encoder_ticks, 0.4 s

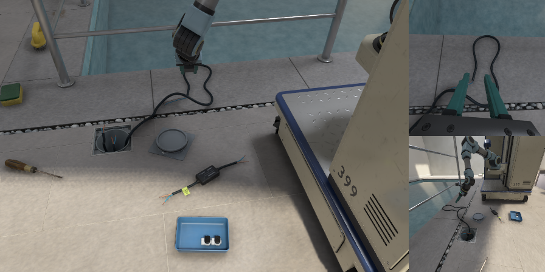R joints 48 66 30 99 -99 58 -35, 624 -503 126, -6 -60 -80, -100 10 0, 32. Torso joints 58. Camera 732 448 759, -12 -70 -71, -99 17 0
2590,2796,2391,3179,926,2704,1651,32,58

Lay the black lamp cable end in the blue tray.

2587,2914,2353,3023,949,2707,1654,32,57
